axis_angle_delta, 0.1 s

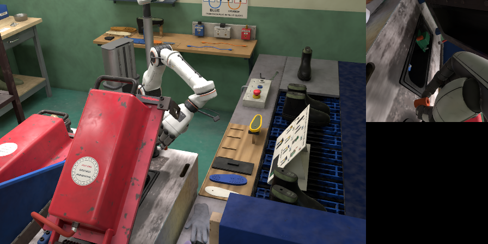R 521 -402 1029, -50 -7 -86, 5 -100 5, 4, tips 22 49 176, 23 84 178, 10 64 89, -14 61 80, -31 59 73. Base. Camera 1408 -1386 1947, -53 67 -52, 79 61 -3

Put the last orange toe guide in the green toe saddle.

position: -0.4 -5.6 0.5; rotation: -0.48 0.04 0.88 7.8; gripper: 0.0; thumb: 0.1 0.8 -0.2; index: 0.1 -0.8 -0.2; middle: 0.0 0.0 0.0; ring: -0.1 0.0 0.0; little: 0.1 0.0 0.1
base: 0.0 0.0 0.0
